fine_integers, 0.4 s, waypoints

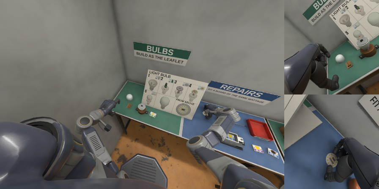R 577 -408 -4, 0 0 -100, 100 3 0, 23, tips 16 20 107, 17 72 107, 6 44 66, -10 41 60, -21 40 54. L 398 259 139, 46 -11 -88, -86 21 -47, 37, tips 15 -11 113, 15 -82 114, 6 -43 74, -10 -40 66, -21 -39 60. Base. Camera 107 16 704, 61 14 -78, 22 -98 0
57693,-40813,-417,21898,22498,10,2257,1643,2049,10659,1662,7243,10719,626,4369,6616,-960,4059,5963,-2130,4033,5383,39797,25864,13891,-17163,21969,-5423,3730,1480,-1055,11302,1485,-8232,11418,632,-4339,7402,-968,-4005,6580,-2108,-3913,5959,0,0,0

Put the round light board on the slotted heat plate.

57680,-40773,907,21901,22496,3,758,1649,2384,10542,1669,6902,10610,625,4367,6594,-971,4080,5939,-2093,4031,5361,39811,25879,13876,-17163,21970,-5424,3751,1475,-1059,11302,1464,-8260,11455,634,-4344,7325,-971,-4012,6579,-2085,-3905,5964,-13,-22,-1
